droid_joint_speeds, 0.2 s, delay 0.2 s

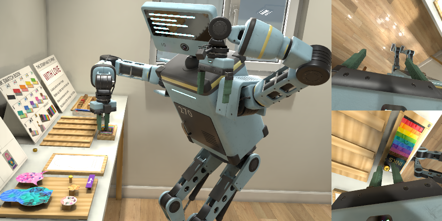R joints 131 55 -101 122 -87 84 151, 440 -238 856, 0 0 -100, -100 -9 0, 25. L joints 33 122 37 117 -43 103 -137, 327 338 1135, 0 0 -100, 0 -100 0, 110. Torso joints 330. Base. Camera 1059 1113 1378, -56 -78 -28, -82 56 7

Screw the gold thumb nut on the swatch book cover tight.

[-0.11, 0.01, 0.13, -0.01, -0.02, 0.07, -2.11, 0.72, 0.00, 0.00, 0.00, 0.00, 0.00, 0.00, 0.00, 0.00, 0.000, 0.000, 0.000, 0.00]
